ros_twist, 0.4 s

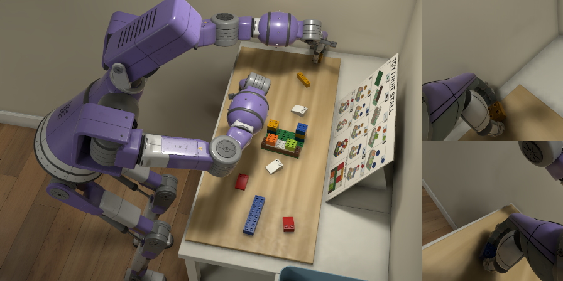R 420 225 35, 0 0 -100, -25 97 0, 28, tips 15 24 125, 24 68 126, 6 68 126, -10 41 66. L 669 482 35, 0 0 -100, -29 -96 0, 46, tips 15 -16 125, 24 -77 126, 6 -77 126, -10 -40 66. Base. Camera 507 -1076 1498, -10 61 -79, 99 10 -5

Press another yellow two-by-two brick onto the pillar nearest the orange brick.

right_twist: {linear: {x: 0.000, y: -0.001, z: -0.002}, angular: {x: 0.00, y: 0.00, z: 0.00}}
right_gripper: {position: 0.011}
right_thumb: {thumb_x: 0.010, thumb_y: 0.073, thumb_z: -0.035}
right_index: {index_x: -0.004, index_y: -0.025, index_z: -0.015}
right_middle: {middle_x: -0.002, middle_y: -0.024, middle_z: -0.020}
right_ring: {ring_x: 0.000, ring_y: 0.000, ring_z: -0.008}
left_twist: {linear: {x: 0.000, y: -0.001, z: -0.002}, angular: {x: 0.00, y: 0.00, z: 0.00}}
left_gripper: {position: 0.046}
left_thumb: {thumb_x: 0.000, thumb_y: 0.000, thumb_z: 0.000}
left_index: {index_x: 0.000, index_y: 0.000, index_z: 0.000}
left_middle: {middle_x: 0.000, middle_y: 0.000, middle_z: 0.000}
left_ring: {ring_x: 0.000, ring_y: 0.000, ring_z: 0.000}
cmd_vel: {linear: {x: 0.000, y: 0.000}, angular: {z: 0.000}}
